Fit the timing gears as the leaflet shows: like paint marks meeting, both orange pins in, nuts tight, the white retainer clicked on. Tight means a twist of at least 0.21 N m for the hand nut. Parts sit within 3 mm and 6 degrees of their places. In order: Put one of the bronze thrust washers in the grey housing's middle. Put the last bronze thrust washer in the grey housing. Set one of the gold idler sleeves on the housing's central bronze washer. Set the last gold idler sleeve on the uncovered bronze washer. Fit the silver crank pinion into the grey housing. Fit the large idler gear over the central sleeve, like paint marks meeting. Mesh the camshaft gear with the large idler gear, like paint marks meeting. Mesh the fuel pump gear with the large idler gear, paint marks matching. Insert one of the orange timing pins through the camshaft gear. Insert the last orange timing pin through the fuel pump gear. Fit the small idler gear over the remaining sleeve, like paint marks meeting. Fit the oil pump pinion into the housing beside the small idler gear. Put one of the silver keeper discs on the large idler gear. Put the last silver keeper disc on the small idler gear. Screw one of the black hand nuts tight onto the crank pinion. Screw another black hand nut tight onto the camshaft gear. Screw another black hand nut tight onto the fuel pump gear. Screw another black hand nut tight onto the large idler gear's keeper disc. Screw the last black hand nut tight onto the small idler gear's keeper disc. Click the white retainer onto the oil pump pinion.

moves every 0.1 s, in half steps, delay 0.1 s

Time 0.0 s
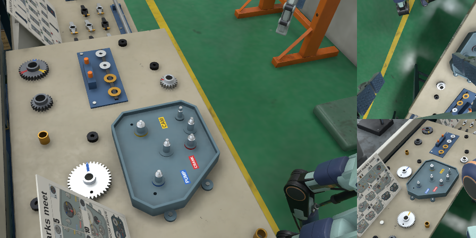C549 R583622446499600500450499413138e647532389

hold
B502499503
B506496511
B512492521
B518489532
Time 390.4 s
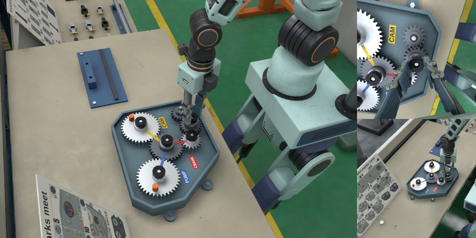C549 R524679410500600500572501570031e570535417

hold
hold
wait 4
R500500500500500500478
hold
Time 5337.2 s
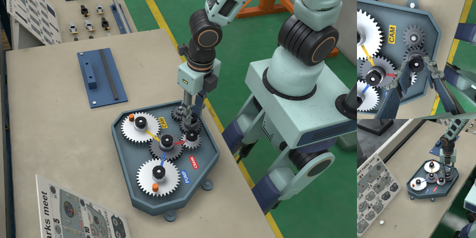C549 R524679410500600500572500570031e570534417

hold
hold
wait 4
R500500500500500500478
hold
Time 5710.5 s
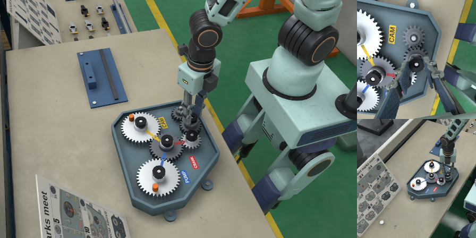C549 R524679410500600500572500570031e570534417

hold
hold
hold
hold
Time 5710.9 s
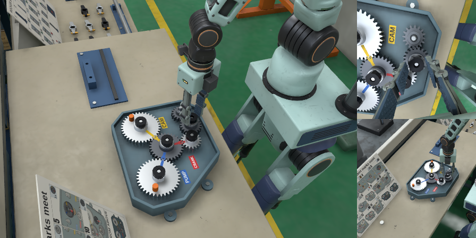C549 R524679410500600500572500570041e570534417

hold
hold
hold
R500500500500500500478
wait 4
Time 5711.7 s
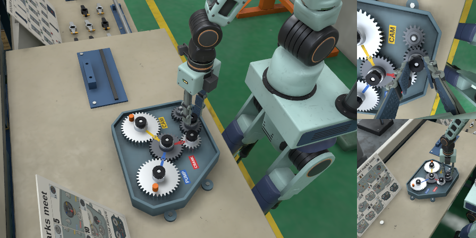C549 R524679410500600500572500570032e570534417

hold
hold
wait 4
R500500500500500500515
R500500500500500500509
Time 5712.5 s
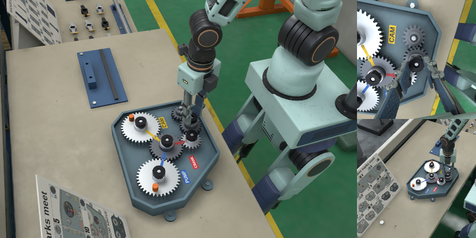C549 R524679410500600500572500570031e570534417

hold
hold
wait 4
R500500500500500500478
hold
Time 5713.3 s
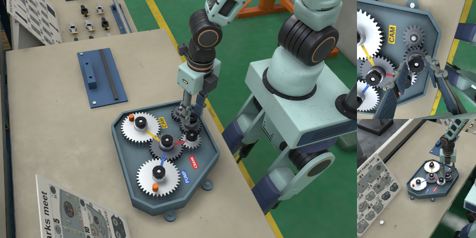C549 R524679410500600500572500570040e570534417

hold
hold
hold
hold
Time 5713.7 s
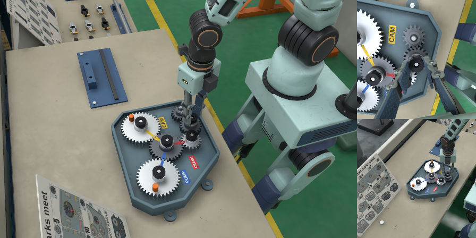C549 R524679410500600500572500570032e570534417

hold
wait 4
R500500500500500500515
R500500500500500500509
hold
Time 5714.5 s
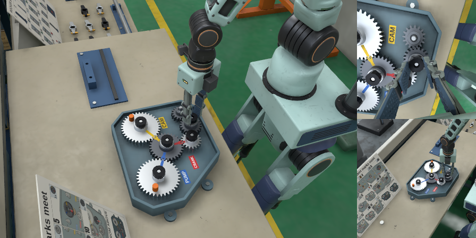C549 R524679410500600500572500570035e570534417

hold
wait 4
R500500500500500500478
hold
hold
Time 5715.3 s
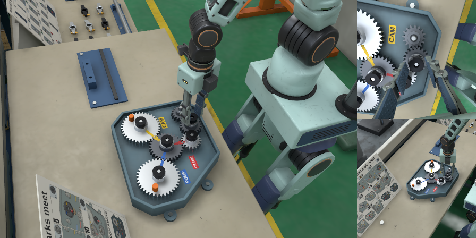C549 R524679410500600500572500570037e570534417

hold
hold
hold
hold
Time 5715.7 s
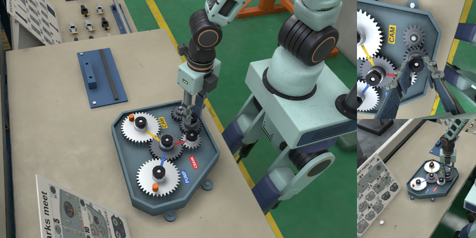C549 R524679410500600500572500570031e570534417

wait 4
R500500500500500500514
R500500500500500500509
hold
hold
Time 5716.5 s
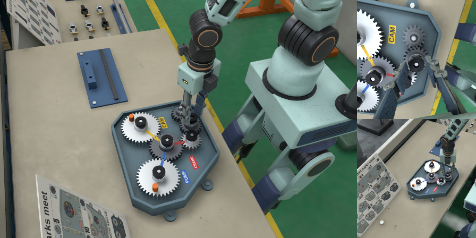C549 R524679410500600500572500570042e570534417

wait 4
R500500500500500500478
hold
hold
hold
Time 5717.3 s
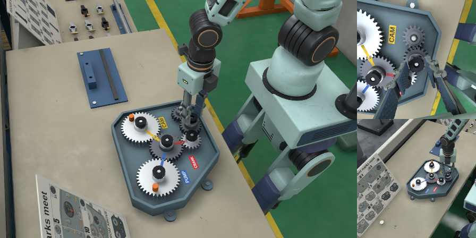C549 R524679410500600500572500570033e570534417

hold
hold
hold
hold
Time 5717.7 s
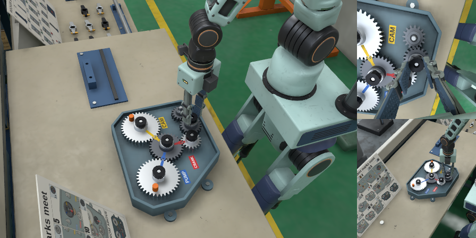C549 R524679410500600500572500570031e570534417

hold
hold
hold
R500500500500500500515
R500500500500500500509
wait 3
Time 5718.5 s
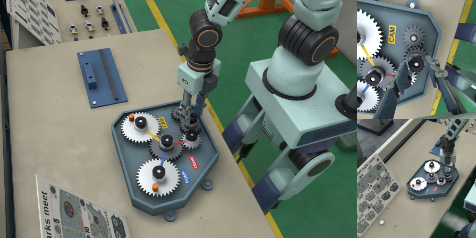C549 R524679410500600500572500570040e570534417

hold
hold
hold
R500500500500500500478
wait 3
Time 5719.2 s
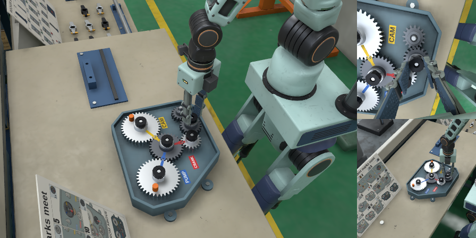C549 R524679410500600500572500570032e570534417

hold
hold
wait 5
R500500500500500500514
R500500500500500500509
